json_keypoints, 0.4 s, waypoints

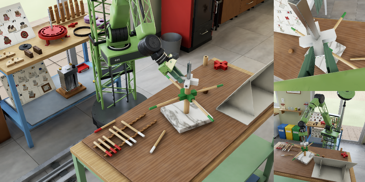R 911 17 1058, 49 52 -70, 73 -69 0, 24. Base. Camera 2073 -717 1972, -75 31 -58, 41 91 -4
{"arm": {"points": [852.1, -45.7, 1141.9, 895.5, 31.5, 1058.1, 927.2, 1.5, 1058.2]}, "base": [0.0, 0.0, 0.000]}

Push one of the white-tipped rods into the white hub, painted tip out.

{"arm": {"points": [851.0, -46.6, 1143.4, 889.3, 35.5, 1059.6, 931.2, -4.1, 1059.8]}, "base": [0.1, 0.0, 0.000]}
